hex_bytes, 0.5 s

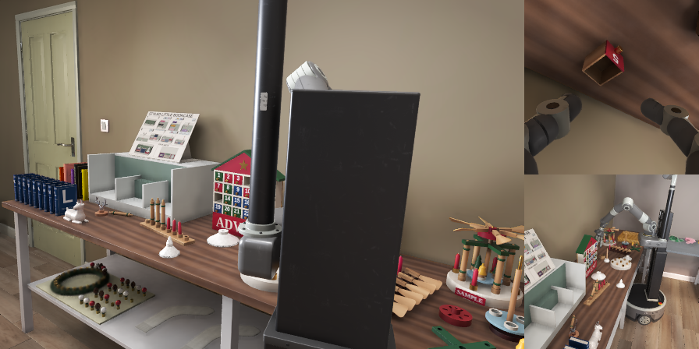R 408 379 1275, -1 93 35, -100 0 -2, 61, tips 0 -43 176, 30 125 157, 0 41 178, -30 122 159. Base. Camera 517, 1 16 99, 100 -5 0

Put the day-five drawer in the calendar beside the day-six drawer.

8958B37D79D5658BF198C800800800800800800800800800800800800800800800
